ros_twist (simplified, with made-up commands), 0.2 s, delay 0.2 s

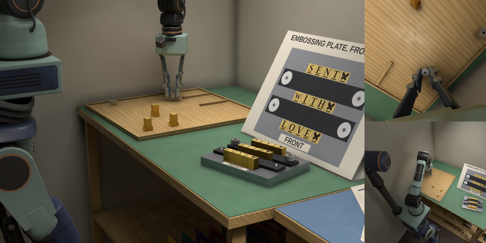R 551 223 42, -1 0 -100, -81 59 0, 20. Base. Camera -292 -1476 498, 44 85 -28, 89 -46 -2

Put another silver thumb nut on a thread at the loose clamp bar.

twist: {linear: {x: -0.026, y: -0.152, z: 0.070}, angular: {x: 0.00, y: 0.04, z: 0.29}}
gripper: {position: 0.000}
cmd_vel: {linear: {x: 0.000, y: 0.000}, angular: {z: 0.00}}
